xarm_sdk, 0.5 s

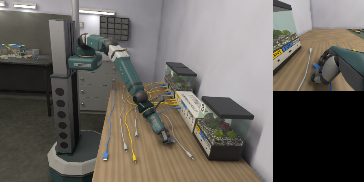R 584 -636 10, 67 -6 -74, -9 -100 0, 13, tips 17 27 106, 18 68 107, 6 44 73. Base. Camera 384 -1316 491, 4 93 -35, 100 -2 8
arm.set_servo_cartesian([584.2, -636.4, 9.6, 180.0, -42.6, -5.0])
arm.set_gripper_position(119)
arm.move_thumb(17.2, 27.1, 105.6)
arm.move_index(17.6, 67.6, 106.9)
arm.move_middle(6.3, 43.5, 73.4)
base.move(0.0, 0.0, 0.0)

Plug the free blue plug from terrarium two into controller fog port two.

arm.set_servo_cartesian([583.4, -636.4, 3.6, 180.0, -42.8, -4.8])
arm.set_gripper_position(136)
arm.move_thumb(17.2, 27.7, 106.1)
arm.move_index(17.5, 67.0, 107.3)
arm.move_middle(6.3, 43.5, 73.9)
base.move(0.1, 0.0, 0.0)
